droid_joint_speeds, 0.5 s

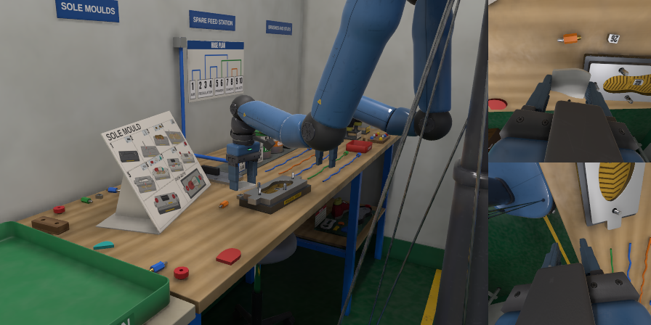R joints 10 -15 121 0 -105 -90, 334 -260 113, 1 -1 -100, 99 -17 1, 38. L joints -26 16 82 0 -98 12, 490 16 92, 0 1 -100, -24 -97 -1, 64. Torso joints 831. Base. Camera -97 1017 477, 49 -83 -27, -86 -51 1

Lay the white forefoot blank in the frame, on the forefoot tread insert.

[0.00, 0.00, 0.00, 0.00, 0.00, 0.00, 0.60, -0.50, 0.29, -0.45, 0.00, 0.15, 0.70, 0.38, 0.000, 0.000, 0.000, 0.000]
